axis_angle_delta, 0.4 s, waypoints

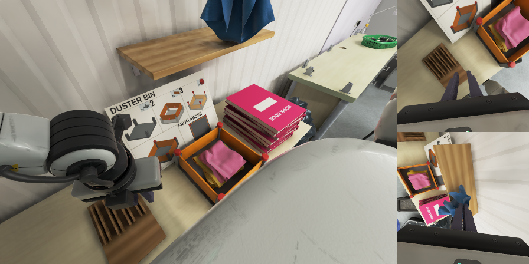R 438 -423 645, 49 -19 -85, 79 -32 52, 4. L 340 -49 188, 15 -8 -99, -49 -87 0, 26. Base. Head -40 46. Camera 132 -52 582, 53 -45 -72, -64 -77 0

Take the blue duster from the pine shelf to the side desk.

right position: -3.5 5.9 0.1; rotation: 0.85 0.15 -0.50 15.1; gripper: 0.2
left position: 0.0 0.0 0.0
base: 0.0 0.0 0.0
head: 0.1 0.0
